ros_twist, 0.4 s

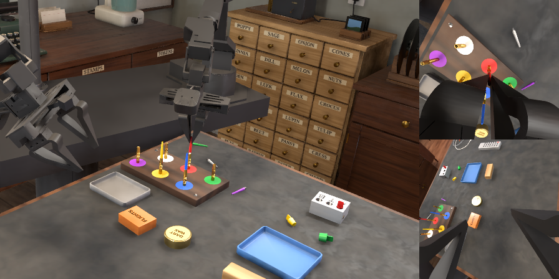R 514 -234 201, 42 49 -77, 62 -77 -15, 66. L 386 106 96, 0 0 -100, 79 62 0, 4. Camera 1185 -601 597, -65 63 -42, 65 75 10

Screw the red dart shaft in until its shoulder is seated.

right_twist: {linear: {x: 0.000, y: 0.000, z: 0.000}, angular: {x: 0.00, y: 0.00, z: 0.00}}
right_gripper: {position: 0.066}
left_twist: {linear: {x: -0.001, y: 0.000, z: 0.000}, angular: {x: 0.00, y: -0.01, z: -2.15}}
left_gripper: {position: 0.000}
